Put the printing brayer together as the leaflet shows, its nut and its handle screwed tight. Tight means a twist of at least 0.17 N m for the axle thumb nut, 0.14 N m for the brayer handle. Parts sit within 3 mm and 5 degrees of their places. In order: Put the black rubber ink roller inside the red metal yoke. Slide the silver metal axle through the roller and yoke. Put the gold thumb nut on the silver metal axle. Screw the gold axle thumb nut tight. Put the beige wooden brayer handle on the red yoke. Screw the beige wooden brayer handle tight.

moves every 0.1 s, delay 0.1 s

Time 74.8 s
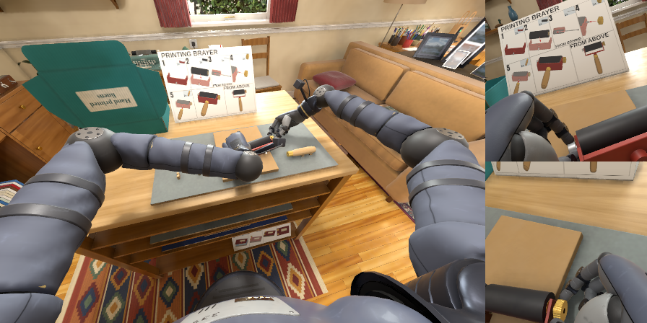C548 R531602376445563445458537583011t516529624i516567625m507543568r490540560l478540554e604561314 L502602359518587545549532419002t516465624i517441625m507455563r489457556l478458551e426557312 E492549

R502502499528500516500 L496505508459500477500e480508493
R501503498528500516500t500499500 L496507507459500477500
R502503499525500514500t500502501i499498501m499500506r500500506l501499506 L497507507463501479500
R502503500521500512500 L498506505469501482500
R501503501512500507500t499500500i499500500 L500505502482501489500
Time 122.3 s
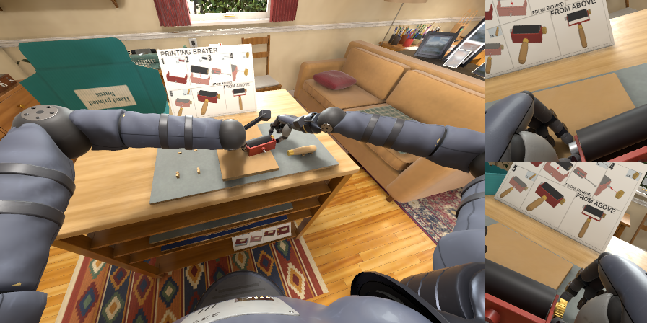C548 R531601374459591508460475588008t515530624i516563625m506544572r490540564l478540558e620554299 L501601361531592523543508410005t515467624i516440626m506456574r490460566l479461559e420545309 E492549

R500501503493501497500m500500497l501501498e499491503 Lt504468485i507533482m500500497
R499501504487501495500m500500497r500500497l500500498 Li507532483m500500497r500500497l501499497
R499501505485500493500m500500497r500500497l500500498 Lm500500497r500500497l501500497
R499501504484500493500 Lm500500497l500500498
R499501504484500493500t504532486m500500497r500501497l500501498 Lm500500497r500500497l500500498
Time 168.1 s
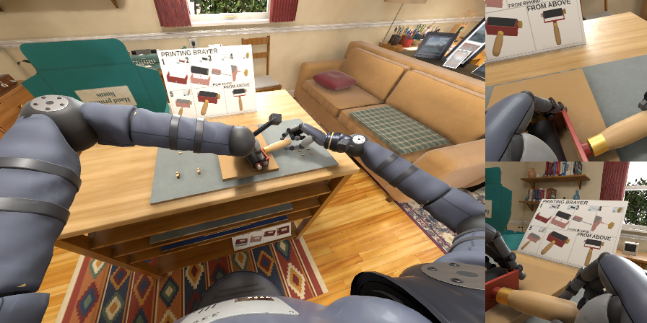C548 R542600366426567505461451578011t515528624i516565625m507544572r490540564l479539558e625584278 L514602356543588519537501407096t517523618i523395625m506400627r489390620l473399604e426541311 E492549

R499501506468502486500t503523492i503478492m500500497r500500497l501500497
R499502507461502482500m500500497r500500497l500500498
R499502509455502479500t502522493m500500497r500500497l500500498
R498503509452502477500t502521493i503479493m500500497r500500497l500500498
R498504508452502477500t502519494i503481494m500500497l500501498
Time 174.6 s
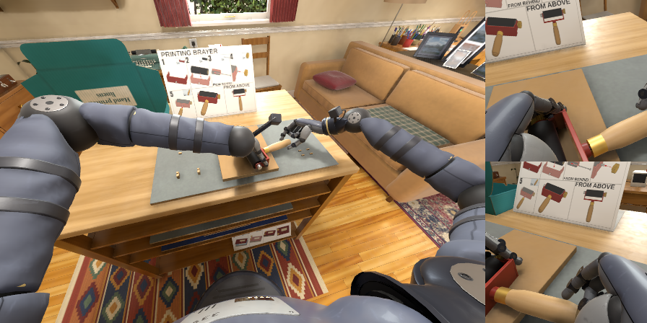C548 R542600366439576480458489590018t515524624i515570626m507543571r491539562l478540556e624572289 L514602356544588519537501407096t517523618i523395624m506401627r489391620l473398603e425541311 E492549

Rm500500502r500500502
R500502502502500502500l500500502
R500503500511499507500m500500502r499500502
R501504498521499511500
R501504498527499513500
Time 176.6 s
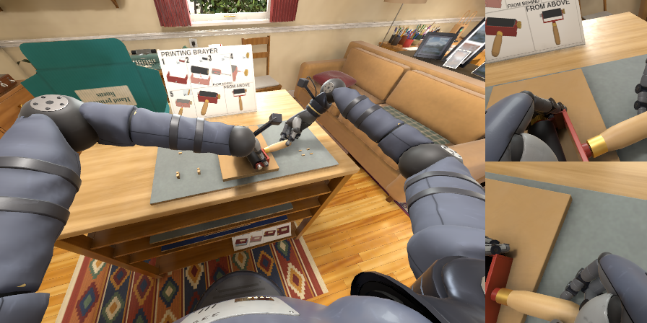C548 R541601367460557428470565569012t516528624i515566626m507543565r490541558l478541553e604568311 L514601356544588518537501407096t516523618i523395624m506401627r489391620l473398603e426541311 E492549

R502501501499500499500t500500499i500499500m500500501r500499501l500499501
R503501499521499509500t500499500i500501500
R504500497537499517500t500497500i501502500
R504499496546498522500t500496500i501503499m500500501
R503499495551498524500
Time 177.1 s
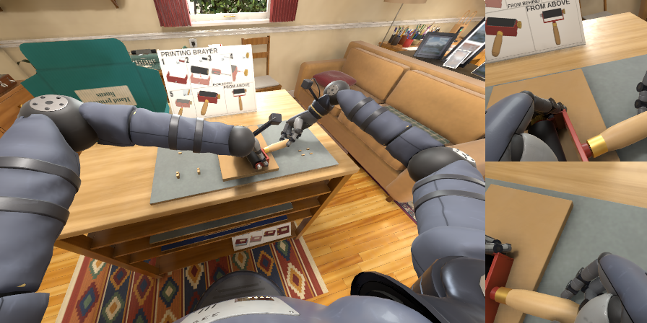C548 R542601366454569444463543583015t516526624i515569626m507544565r490540559l478540554e608568309 L514601356544588519537501407096t516523618i523395624m506401627r489391620l473398603e425541311 E492549

R503499495549499523500t500499500i500502500m500500502r500500501l500500501
R502500495540499519500m500500505r500500503l501500503e531505448
R502501497532499516500t499500500m499500506l501499504
R501503499530500515500t499501501i499498500m499500506r500501506l501499505
R501504499530500514500t499504501i499494500
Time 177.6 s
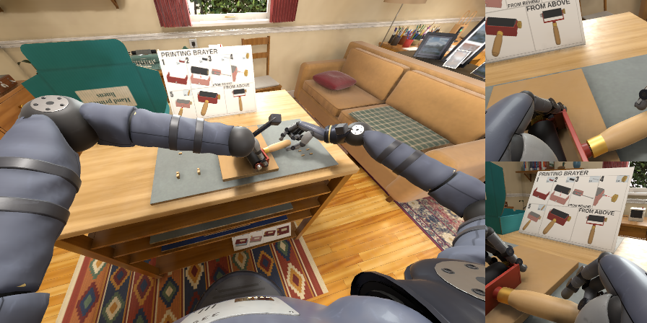C548 R542601365429570497459462583018t515524624i516571626m506543571r490540562l479539557e626576283 L514602356544588519537501407096t516523618i523395624m506401627r489391620l473398603e425541311 E492549

R501504499529500513500t500504500l500500502
R503503501i500496499e489538478
R502501504497501499500t500508498i501492498m500500499r500500499l500500499 Ll502501500
R499499505482501492500t501511497i502488496m500500497r500500497l501500497
R499499505475501488500t501516496i502485496 Ll502498499
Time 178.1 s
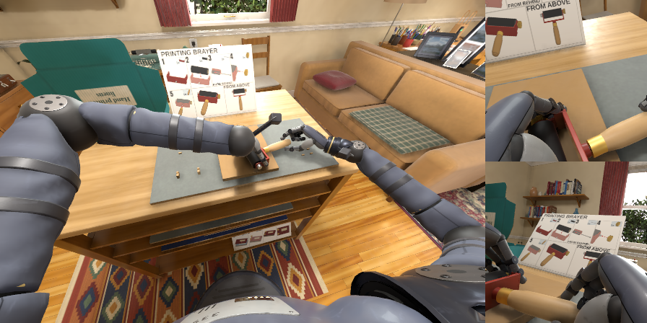C548 R542601365422561512464440571013t515527624i515566625m506543573r490540565l479539559e623592274 L514601356544588519537501407096t516523618i523395624m506401627r489391620l473399604e425541311 E492549

R500500505473501488500t502517495i502485495m500500497r500500497l501500497 Ll502496498
R500500505472501487500t502518495i502484495m500500497r500500497l500500497
R499500506465502484500t502516495m500500497 Li497526505m499502501l502500500
R499501508457502480500t502515496i503485496m500500497r499500497l500500498
R499503509452502477500t501514496m500500497r499500497l500501498
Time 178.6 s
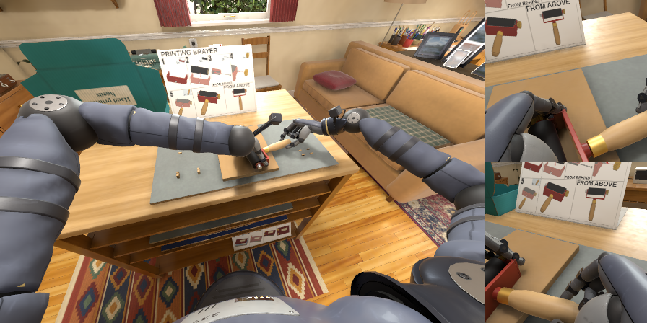C548 R541600366440575472457500590011t515528624i515566625m506543568r491540561l479539555e623573289 L514601356544588519537501407096t516523618i523395625m506401627r489391620l473396602e425541311 E492549

R499504509450502476500t501513497i502486496m500500497 Ll502502501
R499504507455501478500m500500497r500501498l500501498e451478549
R499504505464500482500t501511497i501488496e456480536
R501502503484500492500t500505499i501494499m500501500l501500500e483489514
R502501501506499502500t500499500i501500500m500500502r500499501l500500501 Ll502502501
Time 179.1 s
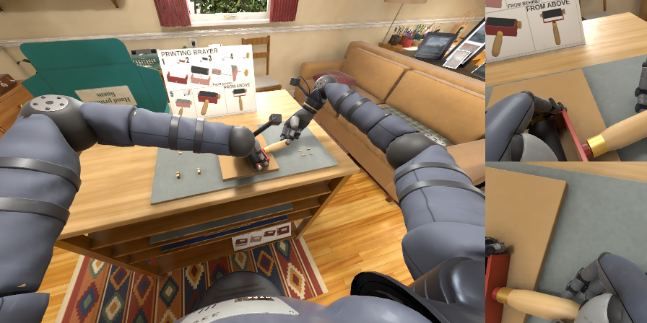C548 R541601366463550422474576560011t515528624i515566625m506544564r490541557l478540552e598565317 L514602356544588519537501407096t516523618i522395625m506401627r489391620l473397603e426541311 E492549

R503500499526499512500t500498500i500502500
R504500498541499519500t500497500i501502500
R504499496548498523500t500497500i500502500
R503499494551498524500
R502500495546499522500t500498500m500500502r500500502l500500502 Ll502503501
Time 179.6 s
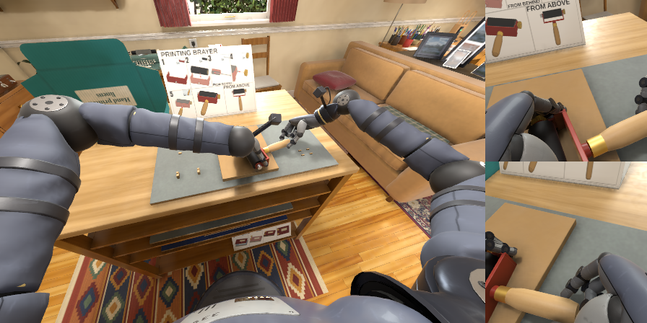C548 R542601366446575461458517589017t516525624i516569626m506544566r490540558l478540553e616570301 L514602356544588519537501407096t517523618i522395625m506401627r489391620l473397603e425541311 E492549

R501500496537499518500m500500504r500500503l501499503
R501502498530500515500m500500504r500500503 Ll502501500
R501503499528500514500t499504500i499496500m500500506r500500506l501499505 Ll502498499
R501504500528500513500t499505500i499495500m500500505e499534471
R501504500528500513500l500500503e487550471
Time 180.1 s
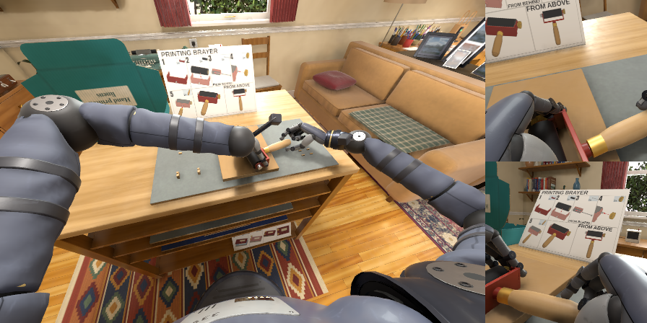C548 R542601365424565506462449577015t515525624i515568626m506543572r490540564l479539558e626580279 L514602356544588519537501407096t517523618i522395625m506401627r489391620l472397603e425541311 E492549

R502503502514501507500t501504499i501495498m500500501e491532480 Lr501509503l502502501
R501501503494501497500t501511497i502489497m500500497r500501498l500501498 Li498525504l502503502
R499499505481500491500t501515496i502484495r500500497l501500497
R499499505474501488500t501518494i502482494m500500497r500500497l501500497e514455516 Lr500510503l502503502
R500500505472501487500t502520494i503481494m500500497r500500497l501500497 Ll502504502
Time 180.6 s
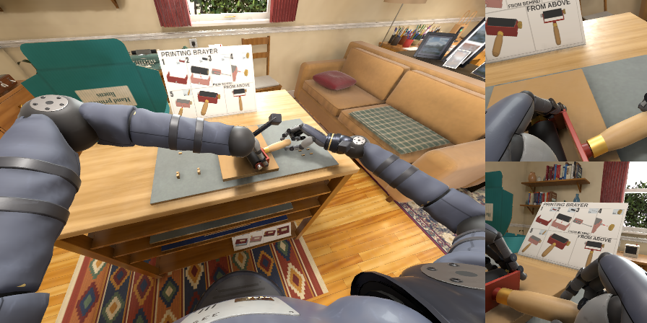C548 R542601366425566505462450577012t515528624i515565625m506543571r490540564l479539557e625584277 L514602356544588519537501407096t517524618i523394624m506401627r489391620l473399604e426541311 E492549

R500500506470501486500m500500497r500500497
R499501507463502483500t502519494m500500497r500500497l500500498 Ll502502501
R499502508456502479500t501517495i502482495m500500497r500500497l500500498
R498503509452502477500t501516495i502483495m500500497l500500498
R498504508451502476500t501515496i502484495m500500497r500501497l500501498
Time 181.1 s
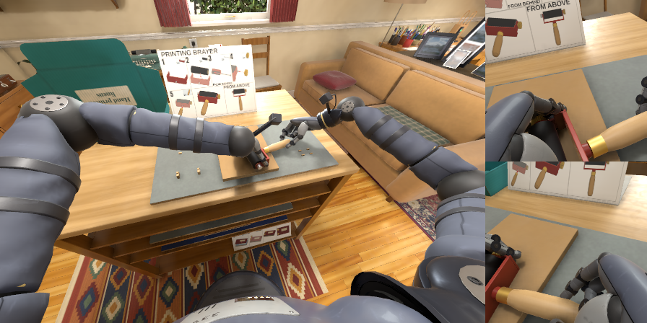C548 R541601366448573456459523588011t516529624i516566625m507543567r490540559l479539554e619572296 L514601356543588519537502407096t517524618i523394624m506401627r489391620l472400605e426541311 E492549

R499504506457501479500t501514496i502485495m500500497e453478546
R500504505467500484500t500510497i501489497e460481533
R501502503488500494500t500504499i500496499m500500501r500500501e489492509
R502501501510499504500t500499500i500501500r500499501l500499501
R504500499529499514500t500498500i500502500r500499501
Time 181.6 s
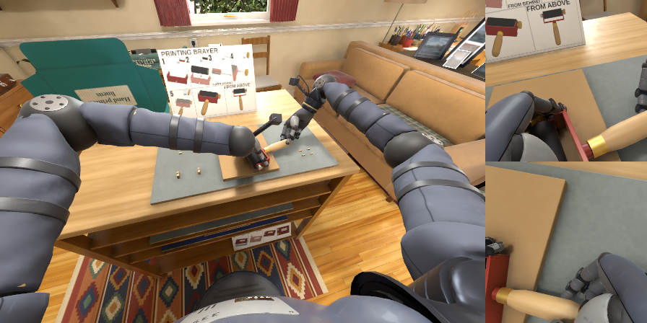C548 R542601366463552423473573563012t516528624i516567625m507543564r490541558l479540552e597565317 L514601356544588519537502407096t517524618i523395624m506401628r489391621l472400605e426541310 E492549

R504499497542499520500t499497500i500502500
R503498495549498523500t499497500i500502500
R502499495550498524500t500498500e552508433
R502500497535500516500m500500502r500500502l500500501
R502500500515501507500t500499500m500500505l500500503
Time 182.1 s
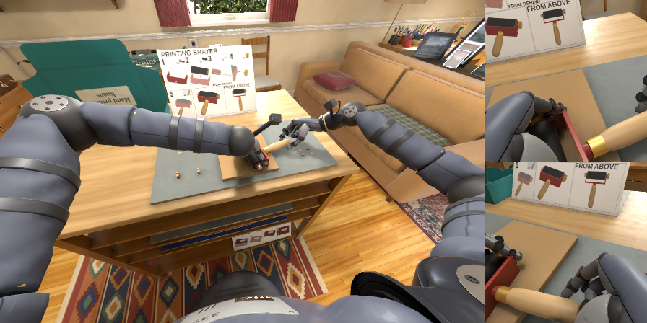C548 R542601366440576475457496590017t515524624i516570626m507543565r491540559l478539553e621572293 L514602356543588519537502407096t517524618i523395624m506401628r489391621l472400605e425541311 E492549

Rm500500506
Rm500500505r500501504l501500503
Rm500500504l501500504
R500502500509500504500r499501503l500500503
R500503498521499510500i499500500r499500502l500500502
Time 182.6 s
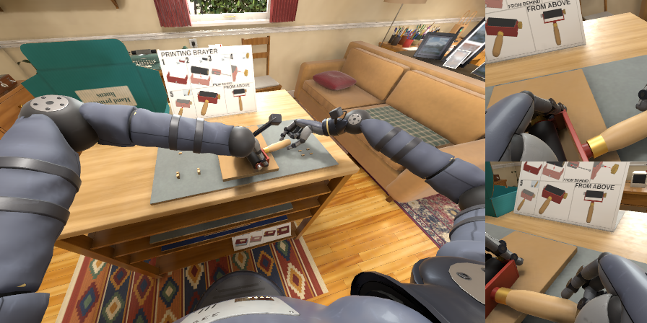C548 R542600366437575482458486590018t515524624i516570626m507543573r491540564l479539558e624572288 L514602356543588519537502407096t517524618i523395624m506401628r489391621l472400605e426541311 E492549

R500504498528498512500r500500502
R501504499529499512500t500504500i500495500
R500504499528499513500i500494500r500500501
R501505501524500512500e484553472
R501504503507501504500t500502500i501495499e494522486
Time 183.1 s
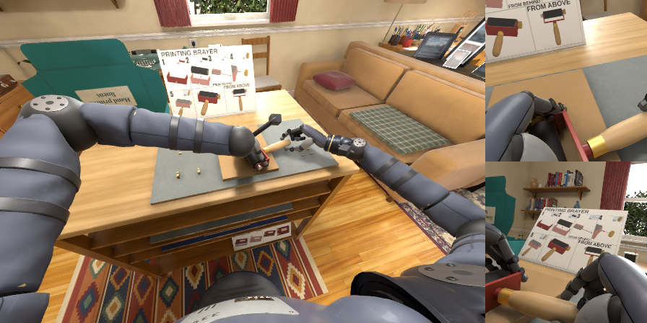C548 R542600365421560515465437569014t516526624i515567626m507543574r490540566l479539559e625586276 L514602356543588519537502407096t517524618i523395624m506401628r489391621l472400605e425541311 E492549

R500501504489501495500t500512497i502486496m500500498r500500498l500500498
R498499505478500490500t501521493i503478492m500500497r500500497l501500497
R499500505473501488500t502520494i503481494m500500497e512456518
R500501505471502487500i503482494m500500497r500500497l501501497
R499501506468502486500t502517496i503483495m500500497r500500497
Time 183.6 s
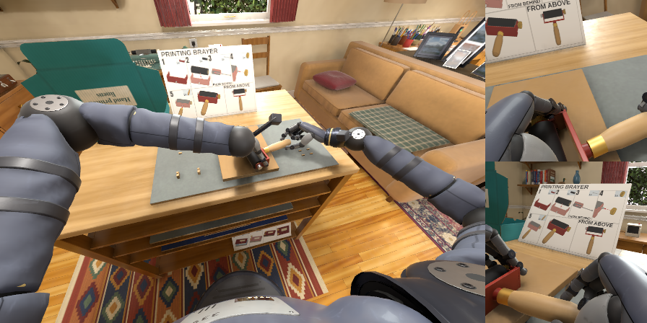C548 R541600365430571497459463584011t515528624i516565625m507543571r490540563l479539557e626579280 L514601356543588519537502407096t517524618i523395624m506401628r489391621l472400605e426541311 E492549

R499502507461502482500t502515496i502484495m500500497l500500498 Lt495479506i497526505m498502500r501510503l503502501
R498503508454502478500t502513497i502486496m500500497r500500497l500500498
R498504509451502477500t501510497i501487496m500500497l500500498
R498504508452502477500t501509498i501489497m500500497r500501497l500501498
R499504506459501480500t501508498i501490497m500500497l500501498e453479543
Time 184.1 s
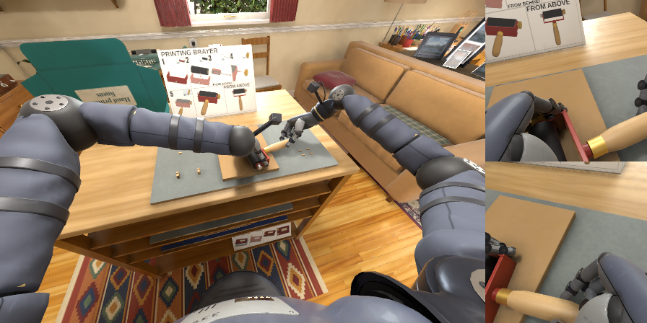C548 R541601366455567441465548580012t515528624i515565625m507543566r490540559l479540553e612571304 L514601356543588519537501407096t516525618i523396625m505401627r489391621l473400605e426541311 E492549

R500503504472500486500t501505499i501493499m500500499l500500499e468481525 Lt496479505r501510503l503501500
R502502501494500497500t500501500i500498500m500500501r500499501l500499501
R503501500516499507500t500499500i500501500m500500502
R504500498534498516500t500497500i500501500 Lr500511503l502496498
R504499496546498521500t499496500i500502500
